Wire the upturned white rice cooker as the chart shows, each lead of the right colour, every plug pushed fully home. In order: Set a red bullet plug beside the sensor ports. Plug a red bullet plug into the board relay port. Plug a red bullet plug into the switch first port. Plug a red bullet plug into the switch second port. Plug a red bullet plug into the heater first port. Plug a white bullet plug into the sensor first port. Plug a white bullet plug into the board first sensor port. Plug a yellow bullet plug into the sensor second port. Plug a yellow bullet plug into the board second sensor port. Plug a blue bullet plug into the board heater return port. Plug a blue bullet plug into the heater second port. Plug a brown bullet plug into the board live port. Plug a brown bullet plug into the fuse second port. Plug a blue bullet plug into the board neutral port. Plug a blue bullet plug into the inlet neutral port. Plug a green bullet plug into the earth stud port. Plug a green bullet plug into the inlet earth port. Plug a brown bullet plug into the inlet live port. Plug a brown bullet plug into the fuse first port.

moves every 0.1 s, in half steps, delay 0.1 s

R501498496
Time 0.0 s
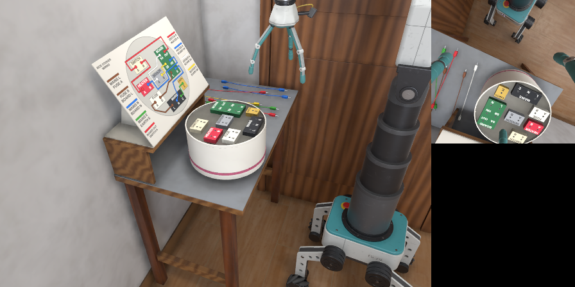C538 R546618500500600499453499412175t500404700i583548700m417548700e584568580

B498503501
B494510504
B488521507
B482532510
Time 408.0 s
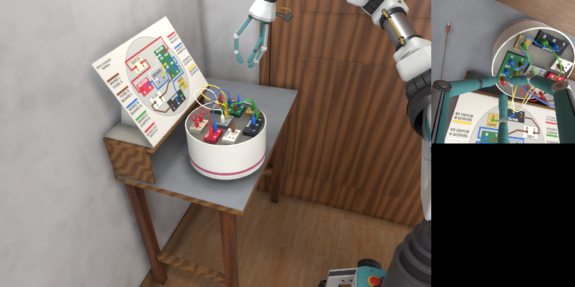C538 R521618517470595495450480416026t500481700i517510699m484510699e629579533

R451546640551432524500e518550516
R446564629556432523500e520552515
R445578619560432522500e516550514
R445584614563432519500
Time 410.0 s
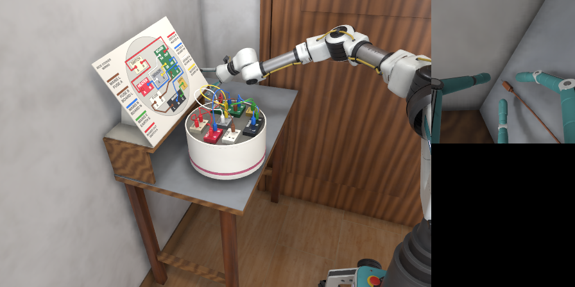C538 R470685596426560532555580477048t500470700i526515700m474515699e606614534

hold
R492504493t500506500i495497500m505497500
R481510494500498500500t500511500i490494500m510494500
R468518494502496501500t500507500i494497500m505497500
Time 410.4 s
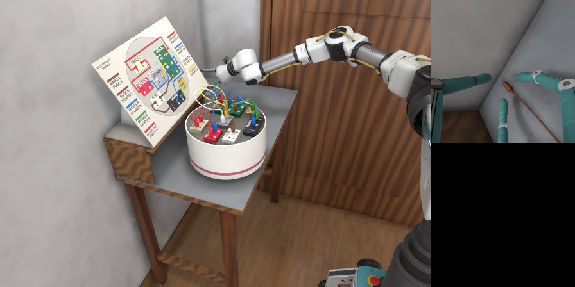C538 R469685595426559532555581477041t500474700i524513700m477514699e605615534

R462522494502494501500t500505498i494497498m506497498e434518471
R465528492t500502500i498499500m502499500
R475530492t500502500i497498500m502499500
R488528492t500505499i493496498m506496498
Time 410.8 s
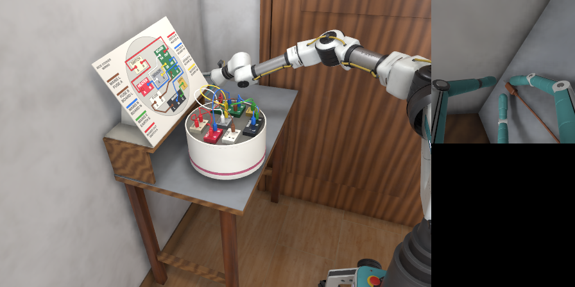C538 R463690595425559530555581479026t500481699i517510699m483510699e597617530

R498520493t500503500i498499500m502499500
R503512492t500503501i498499501m506497501
R504506493t500502501i499499502m501500502
Rt500504501i497498501m503498501
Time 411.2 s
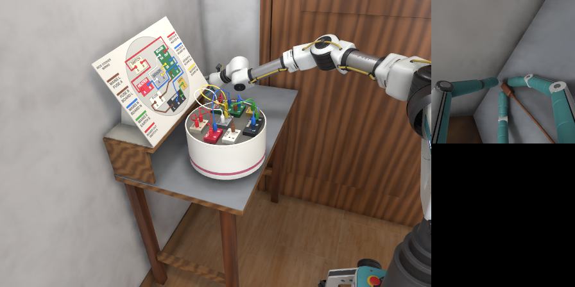C538 R461694596425559530555581479017t500485699i513507699m488507699e592619528

Rt500501500i499500500m501500500
Rt500504499i494498498m506497498
R505498491t500507496i489495495m511494495
R505498491t500509496i487494494m513493494
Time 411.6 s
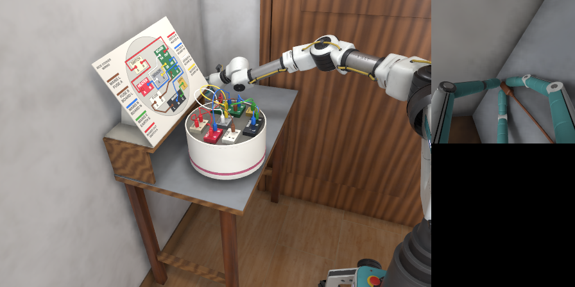C538 R461694596425559530555581479010t500489699i511505699m490505699e592620528

Rm513495495
R505492491t500504499
R507486492t500503499i488496496
R510468491
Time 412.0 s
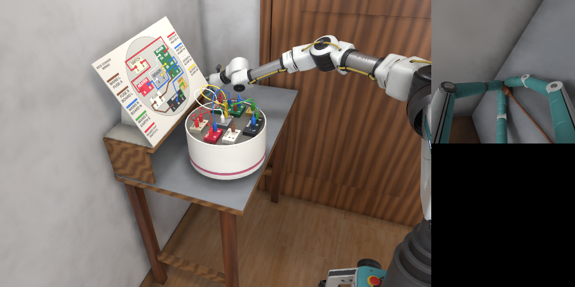C538 R461694596425559530555581479006t500493697i510503698m490503698e592620528

R511450487
R513430485
R516424484
R513440485i487497496
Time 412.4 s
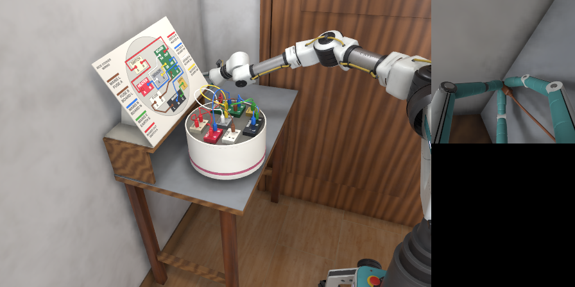C538 R462687595425559530555581479006t500493697i510503698m490503698e595617530

hold
R505486491
Rm513497495
hold
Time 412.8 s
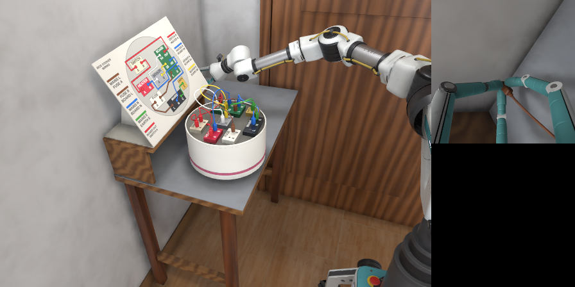C538 R463681594425559530555581479006t500493697i510504698m490503698e599613532

hold
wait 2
R505496491
Ri486497495
Rm514497495
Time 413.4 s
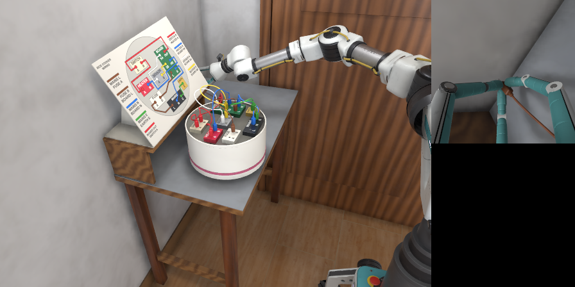C538 R463681594425559530555581479006t500493697i510504698m490503698e599613532

hold
hold
R513490492t500504499i484495494m516495494
R525484489t500505499i483495494m517495494
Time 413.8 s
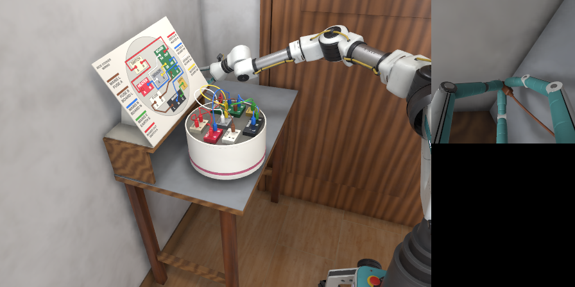C538 R463681594425559530555581479006t500493697i510504698m490503698e599613532

R541472486
R554464482i482495493e560484522
R568456479t500504498e580480525
R582448475m518495493
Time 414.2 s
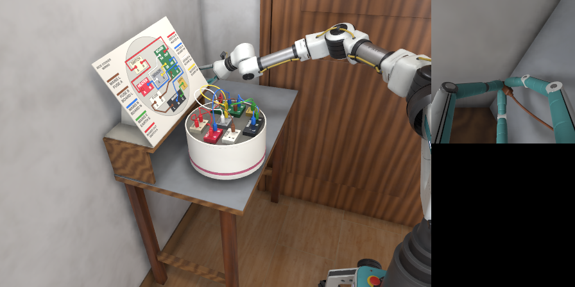C538 R468678593425559530555581479005t500494697i510504698m490503698e606612534

R600438472
R617426472
R634412467
R643404464
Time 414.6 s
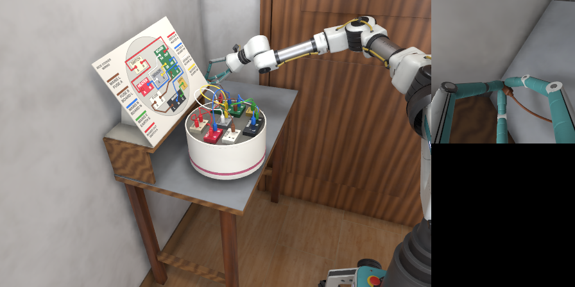C538 R481670590425559531555581479005t500494696i510504698m491503698e626609539

R645400464
R642400468m518496493
R628402469t500503499
R614404469498500499500i482496493
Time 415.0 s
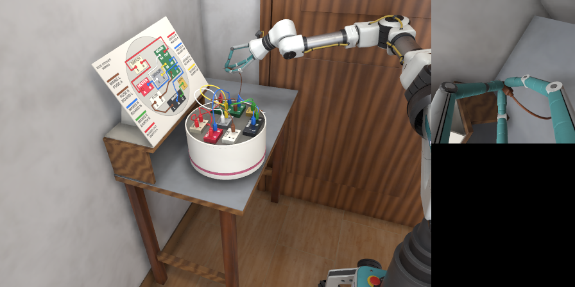C538 R507653585425558531554581479005t500494696i510504698m491504698e652610538

R599410464494504500500
R587418455487510502500i481496493
R572428442464532507500
R555434430441554512500
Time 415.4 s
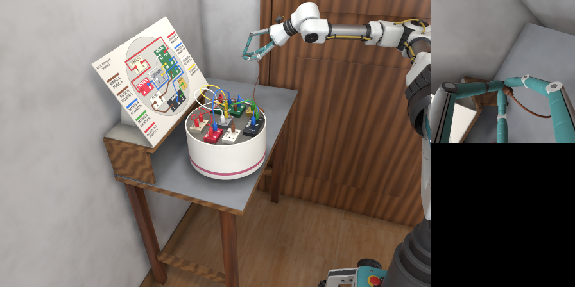C538 R523639580425558531554581477005t500494696i510504698m491504698e668614535

R536440419422576518500
R519446412412590523500m519496493
R509452406409598526500
R502460401410604529500
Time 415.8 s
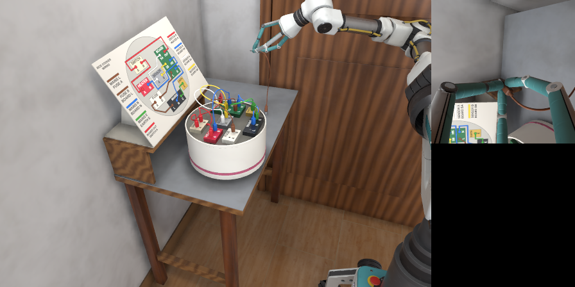C538 R532628568431564534528567431005t500494696i510504698m491504698e669614534

R501470397414606530500t500502500
R503478391418608531500
R502484389421610533500
R502488389425610534500
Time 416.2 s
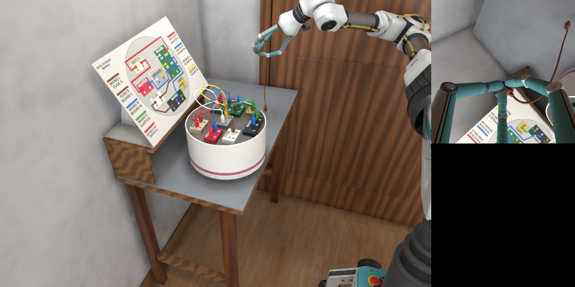C538 R533624554440570538477530407005t500494697i510504698m491504698e660608537

R494488392430612538500
R491488396432614538500
R481486399436618540500
R477486399440620541500e404408485
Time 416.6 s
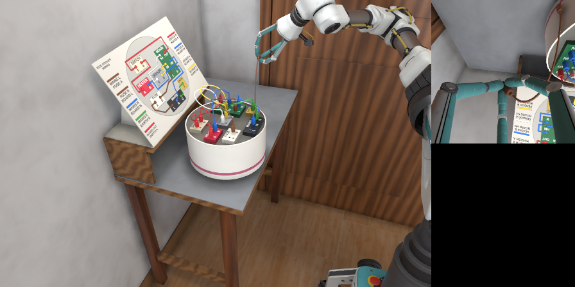C538 R534623535451576542420480444005t500494697i510504698m491504698e646601538

R467488398444622542500e396400476
R459486396449626544500i480496492e391398467
R450492392453626545500e371416457
R439498393457622545500e373416445
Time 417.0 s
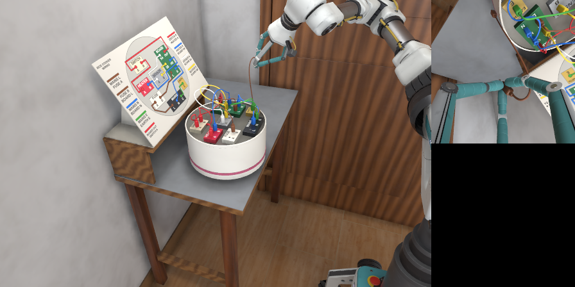C538 R530622518463581546414452516005t500494697i510504698m491504698e627586535

R436500388466602537500i481497493e384410431
R440500385475576530500e400408422
R453496383487544519500e415426427
R468492388e431446437
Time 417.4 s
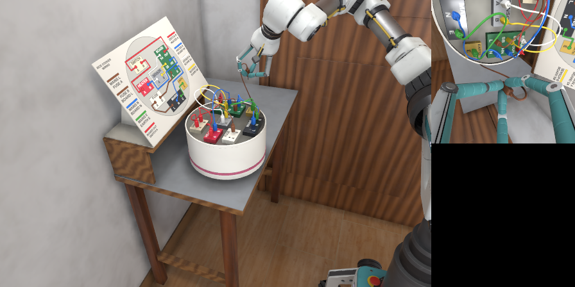C538 R521623500474584548453445569005t500494697i510504698m491504698e607571524

R488498391t500501500e442464447
R504512394497502501500e454464449
R515534404e469462454
R523552419e473472461
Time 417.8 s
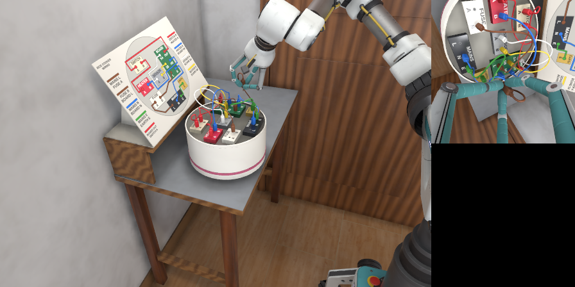C538 R517623482475584549462445574005t500494697i510504698m491504698e595562514

R527570437
R527582456
R519584475
R511578487
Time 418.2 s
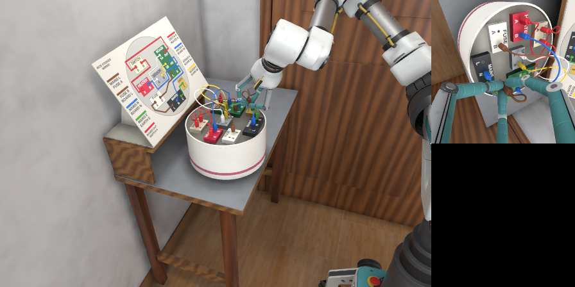C538 R520634470476584549462445575005t500494697i510504698m491504698e591559508

R504564493
R501550496
R501530498
hold
